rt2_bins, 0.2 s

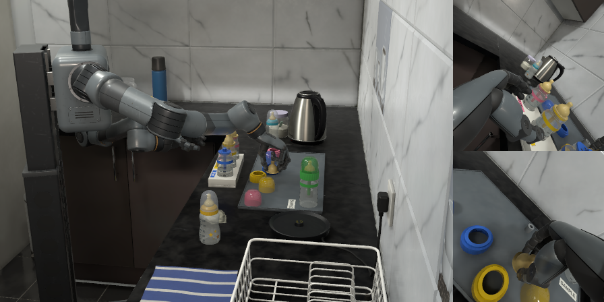R 654 -200 68, 1 1 -100, 99 -15 1, 28, tips 17 22 124, 25 65 125, 6 67 125, -13 41 60. L 428 -16 109, 90 -36 -25, -37 -93 0, 68, tips 16 -4 124, 27 -88 125, 6 -89 125, -13 -40 67. Base. Camera 138 -1927 727, 19 93 -32, 98 -20 -1

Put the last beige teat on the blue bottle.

0 102 139 149 128 130 112 222 128 130 128 128 128 128 128 128 128 128 128 127 128 128 128 128 128 128 74 128 128 128 128 128 128 128 128 128 128 128 128 128 128 128
